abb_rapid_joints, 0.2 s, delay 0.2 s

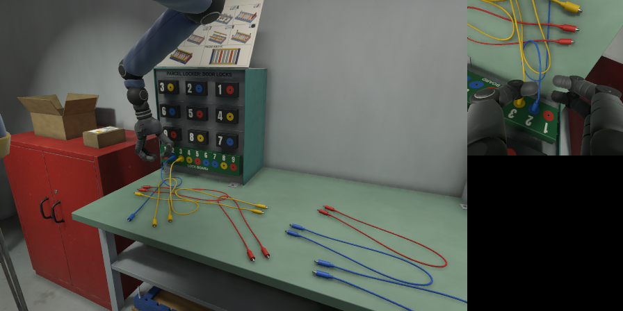R joints 89 0 -116 80 -72 -6 64, 789 114 104, 15 -15 -98, -28 94 -19, 22, tips 0 -23 158, 15 22 160, -15 22 160. Torso joints 855. Base. Camera -42 -608 464, 86 40 -31, 42 -91 1
MoveAbsJ [89.5,0.3,-115.8,80.3,-71.8,-6.5,63.8], vmax, fine, tool0;
g_MoveTo 22.1;
Set_thumb [0.0,-22.9,158.4];
Set_index [15.2,21.7,160.2];
Set_middle [-15.2,21.8,160.0];
Set_torso [854.7];
Set_base [0.0,0.0,0.0];

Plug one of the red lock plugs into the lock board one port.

MoveAbsJ [92.0,1.4,-118.7,88.7,-67.8,1.1,32.4], vmax, fine, tool0;
g_MoveTo 50.2;
Set_thumb [0.0,-38.5,161.5];
Set_index [15.2,36.2,163.1];
Set_middle [-15.2,36.3,163.1];
Set_torso [852.3];
Set_base [0.3,0.0,0.0];
